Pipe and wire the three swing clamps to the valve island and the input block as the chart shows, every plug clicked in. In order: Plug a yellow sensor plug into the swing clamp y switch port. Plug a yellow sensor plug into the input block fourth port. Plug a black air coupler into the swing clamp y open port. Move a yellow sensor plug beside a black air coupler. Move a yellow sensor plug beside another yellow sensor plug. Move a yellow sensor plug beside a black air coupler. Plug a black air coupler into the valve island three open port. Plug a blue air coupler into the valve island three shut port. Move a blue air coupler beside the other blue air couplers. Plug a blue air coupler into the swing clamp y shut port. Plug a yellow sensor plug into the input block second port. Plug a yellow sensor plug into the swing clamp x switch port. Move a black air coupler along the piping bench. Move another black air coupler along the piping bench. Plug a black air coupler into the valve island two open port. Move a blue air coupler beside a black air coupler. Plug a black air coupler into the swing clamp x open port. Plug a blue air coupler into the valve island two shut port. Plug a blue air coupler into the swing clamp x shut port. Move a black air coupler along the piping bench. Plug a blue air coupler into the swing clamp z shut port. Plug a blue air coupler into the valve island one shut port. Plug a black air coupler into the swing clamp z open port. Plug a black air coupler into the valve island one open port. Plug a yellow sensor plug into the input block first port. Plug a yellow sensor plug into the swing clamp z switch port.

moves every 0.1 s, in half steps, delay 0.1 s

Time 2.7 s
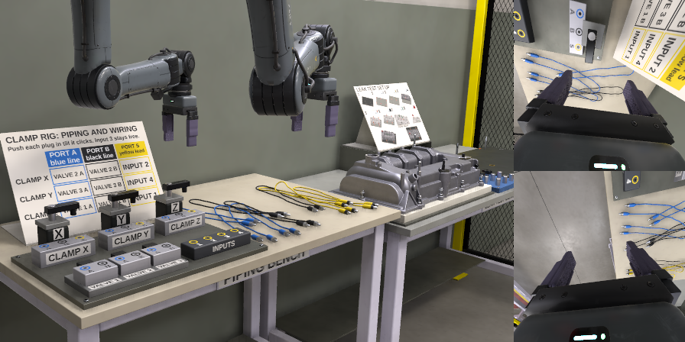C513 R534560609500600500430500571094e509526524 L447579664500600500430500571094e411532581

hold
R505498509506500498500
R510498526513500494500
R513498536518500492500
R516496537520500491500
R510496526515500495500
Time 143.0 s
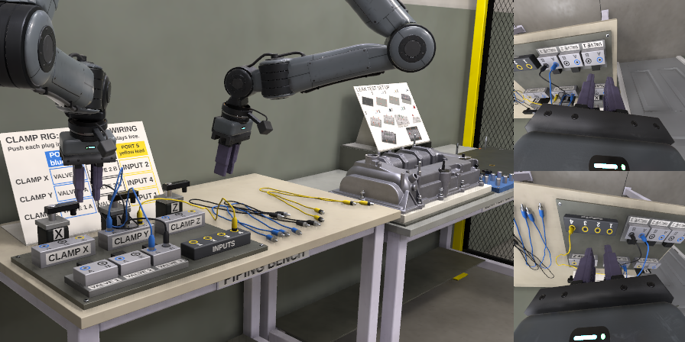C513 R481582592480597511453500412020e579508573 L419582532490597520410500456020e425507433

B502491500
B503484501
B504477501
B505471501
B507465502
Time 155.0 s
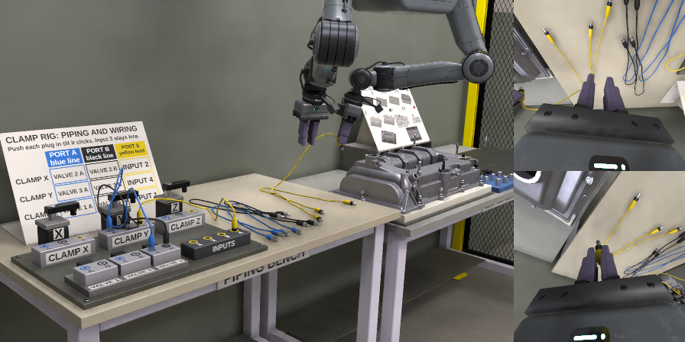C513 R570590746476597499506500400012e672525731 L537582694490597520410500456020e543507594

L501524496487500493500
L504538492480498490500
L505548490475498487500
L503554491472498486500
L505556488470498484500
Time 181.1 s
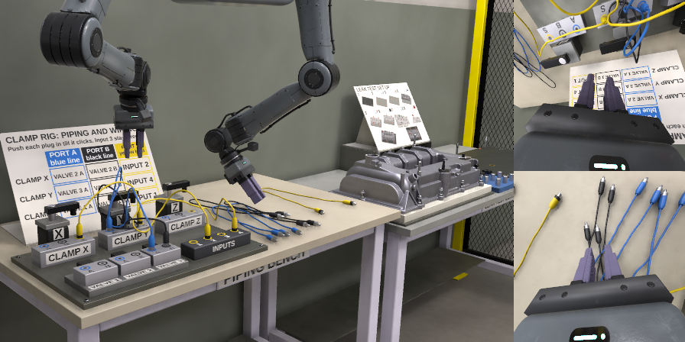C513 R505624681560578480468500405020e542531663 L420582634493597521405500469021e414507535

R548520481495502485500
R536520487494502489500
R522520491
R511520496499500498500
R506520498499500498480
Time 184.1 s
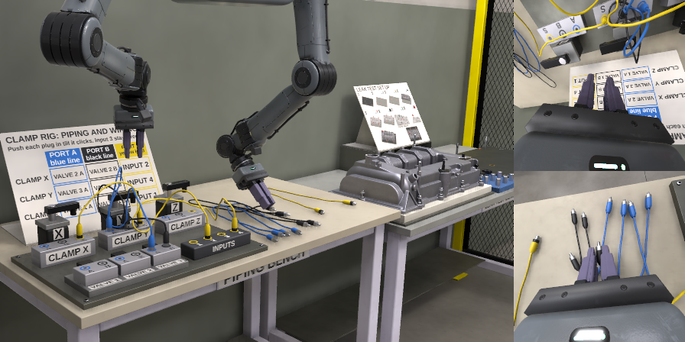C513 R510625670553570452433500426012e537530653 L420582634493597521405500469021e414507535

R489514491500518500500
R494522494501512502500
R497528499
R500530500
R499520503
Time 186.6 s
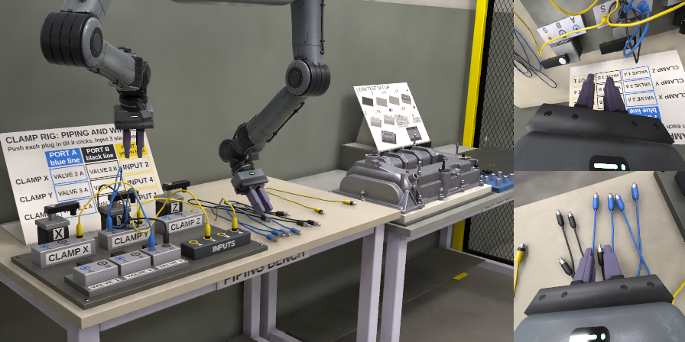C513 R508627669546571447424500435020e533530652 L420582634493597521405500469021e414507535

R499474523503482503500
R499488536504474505500
R501498542504468507500
R498500547504466507500
R495500545504466507500
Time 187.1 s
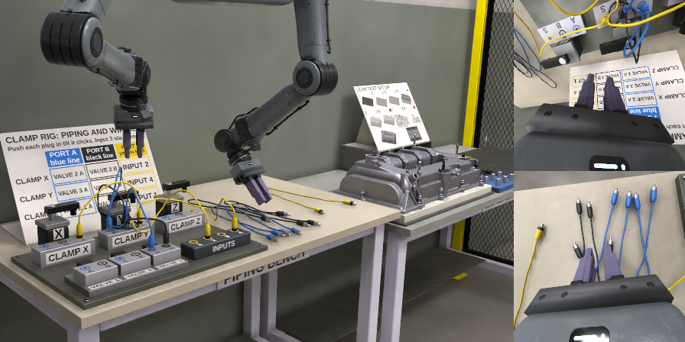C513 R508623677553575461441499419020e538530654 L420582634493597521405500469021e414507535

R497500545505466509500
R497500539504472507500
R499500530504478505500
R497500518503486503500
hold
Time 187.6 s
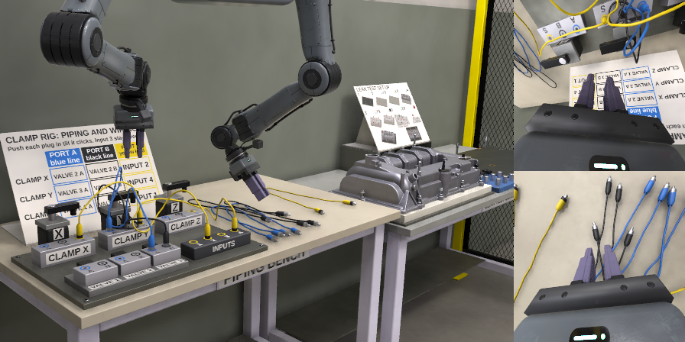C513 R507623688557579479465500406020e542530663 L420582634493597521405500469021e414507535

hold
R500500500
hold
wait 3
R519508494498500494500
R538516488494498489500
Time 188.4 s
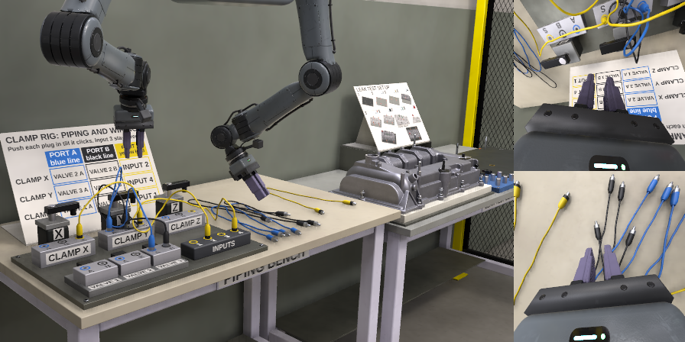C513 R507623688557579479466500406020e542530664 L420582634493597521405500469021e414507535

R552520484494498487500
R551520482496498487500
R539520485496498489500
R523520493498498492500
R511522496
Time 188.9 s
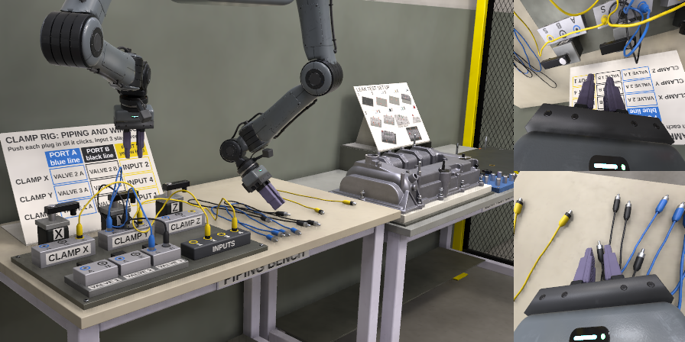C513 R520629684566571477467500405020e543530666 L420582634493597521405500469021e414507535

R506520498500500500480
R502512499
R500506500
hold
hold
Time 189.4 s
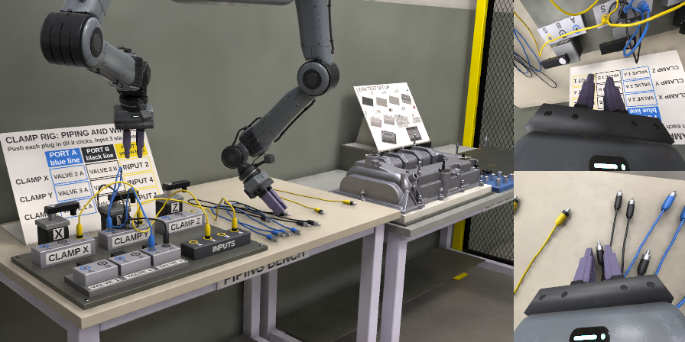C513 R521632684567571477468500405016e542531668 L420582634493597521405500469021e414507535

hold
hold
hold
hold
R500498500
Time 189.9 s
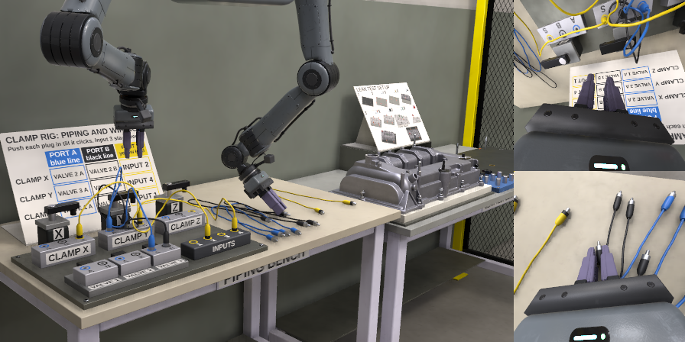C513 R521632683567571477468500405012e541531668 L420582634493597521405500469021e414507535

R500494500
R500478500
R499464498500504500500
R498472492500510500500
R496486489499518498500
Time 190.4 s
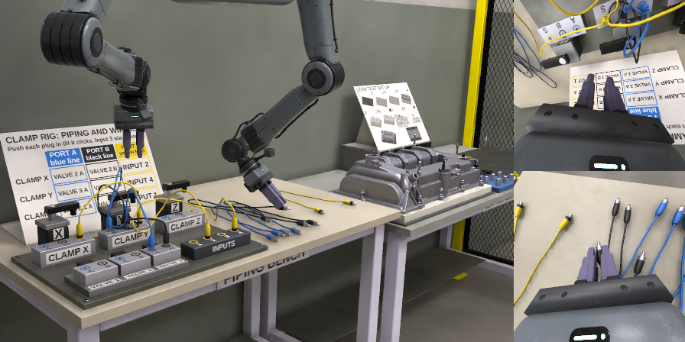C513 R521627683566571476465500406012e544530665 L420582634493597521405500469021e414507535

R491498486499524498500
R491504484500524500500
R490506482500526500500
R491506484500526500500
R492508488500522500500
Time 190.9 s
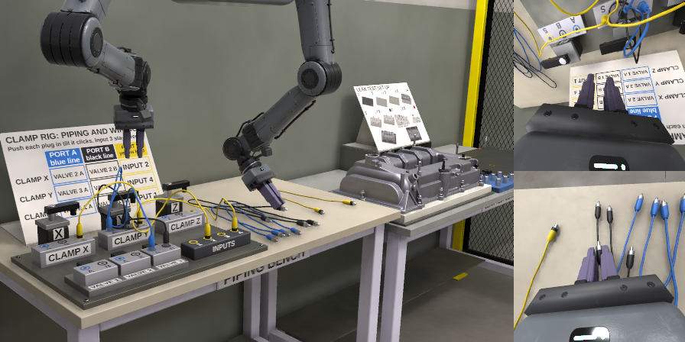C513 R518627679559571461445500417012e541530659 L420582634493597521405500469021e414507535

R494512489500516500500
R496520495500508500500
R498526501
R499518503
hold
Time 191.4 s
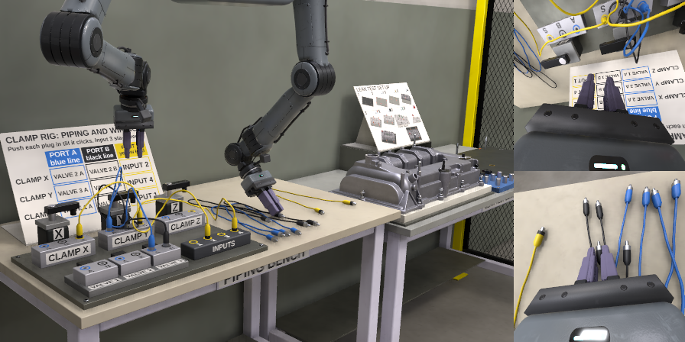C513 R517632677555570455437500422012e537531659 L420582634493597521405500469021e414507535

hold
R502500499500502500500
hold
R499500498
hold
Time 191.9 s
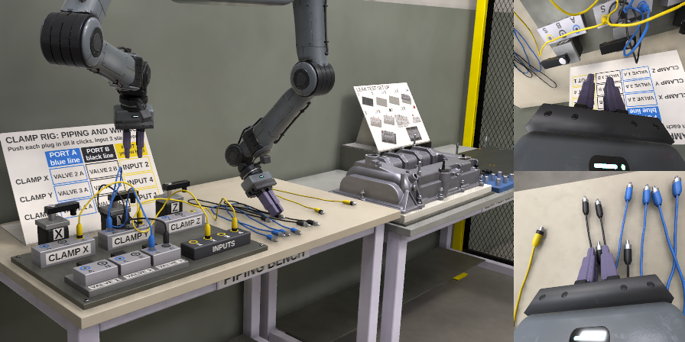C513 R517632677554571455436500423012e537531660 L420582634493597521405500469021e414507535

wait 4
R500500500500500500514
R500500500500500500508
hold
hold
hold
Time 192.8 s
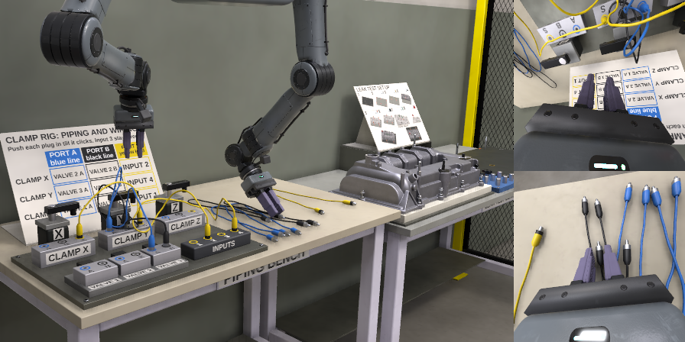C513 R517632677555571455436500423020e537531660 L420582634493597521405500469021e414507535

hold
hold
hold
hold
hold
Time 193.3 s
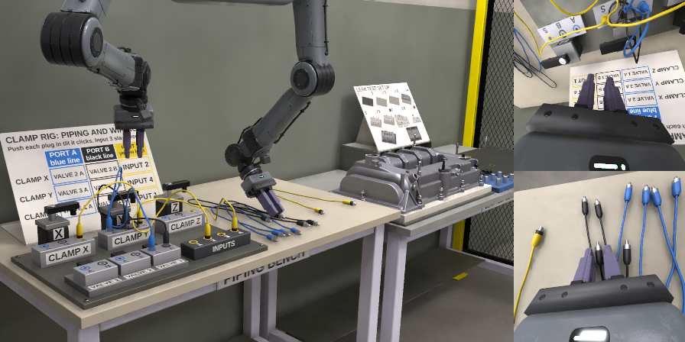C513 R517632677555571455436500423020e537531660 L420582634493597521405500469021e414507535

hold
R500498500
R500488500
R500472500
R506464498501500502500
R515464493503500503500
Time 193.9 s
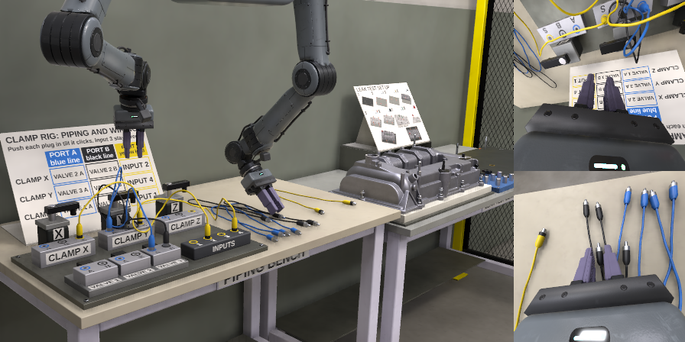C513 R517629677554571455436500423020e538531658 L420582634493597521405500469021e414507535

R532472488506502506500
R554486479509504510500
R561496474510504512500
R550498480509502510500
R528500489506502506500
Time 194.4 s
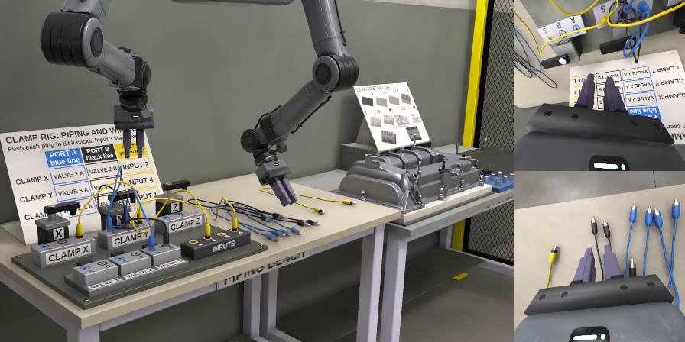C513 R528623673548577458434500424020e552525645 L421582634493597521405500469021e414507535

hold
hold
hold
hold
hold
hold
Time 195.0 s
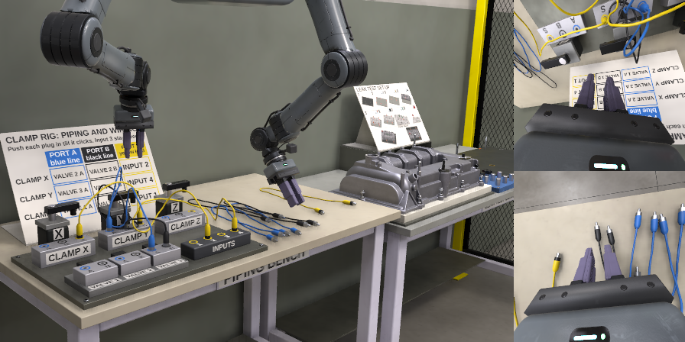C513 R531623671545580460434500425020e555523642 L420582634493597521405500469021e414507535

hold
R515508487496500495500
R532518475491502492500
R540522468488504489500
R538524469490504488500
R528524476493502492500
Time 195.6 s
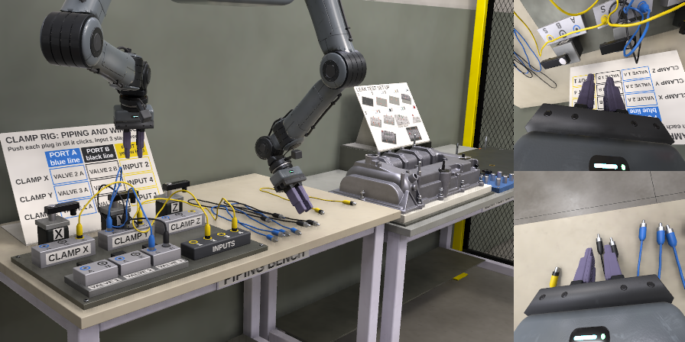C513 R538627666550574454432500426020e555524643 L420582634493597521405500469021e414507535

R519522486496500495500
R510520493
R505518496500500500480
R502512499
R498506501
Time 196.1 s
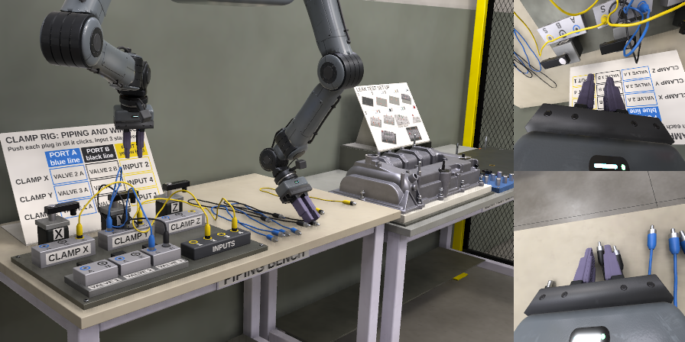C513 R542633663552571452432500427020e553525646 L420582634493597521405500469021e414507535

hold
hold
hold
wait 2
R500498500
R499492498
